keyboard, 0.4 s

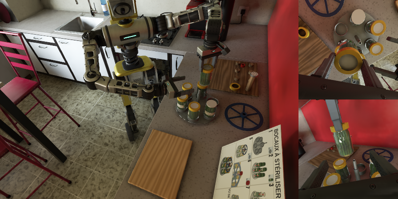R 131 635 688, 95 11 28, 28 0 -96, 95. L 234 570 731, 0 100 0, -95 0 -31, 58. Base. Camera 1725, -7 73 68, 99 10 0

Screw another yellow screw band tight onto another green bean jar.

R> d61 f1 w28 q1 L> q46 x13
